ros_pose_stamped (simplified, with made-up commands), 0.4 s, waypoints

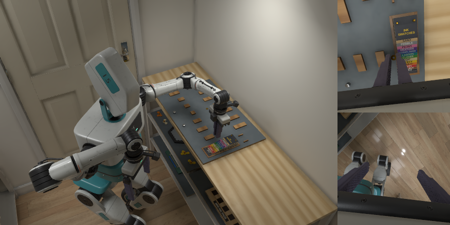R 297 -224 249, 0 0 -100, 0 -100 0, 128. L 475 311 76, -1 -1 -100, 74 -67 -1, 14. Base. Camera 726 -838 1308, -31 67 -68, 92 39 -3
right_pose: {position: {x: 0.2974, y: -0.2244, z: 0.2494}, orientation: {x: 1.000, y: 0.000, z: 0.001, w: 0.000}}
right_gripper: {position: 0.1280}
left_pose: {position: {x: 0.4753, y: 0.3110, z: 0.0762}, orientation: {x: -0.915, y: -0.403, z: 0.007, w: 0.000}}
left_gripper: {position: 0.0143}
base: {forward: 0.0000, left: 0.0000, turn_left: 0.000}

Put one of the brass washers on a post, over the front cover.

right_pose: {position: {x: 0.2974, y: -0.2244, z: 0.2491}, orientation: {x: 1.000, y: 0.000, z: 0.000, w: 0.000}}
left_pose: {position: {x: 0.5558, y: 0.3179, z: 0.0717}, orientation: {x: -0.915, y: -0.403, z: -0.002, w: 0.000}}
left_gripper: {position: 0.0104}
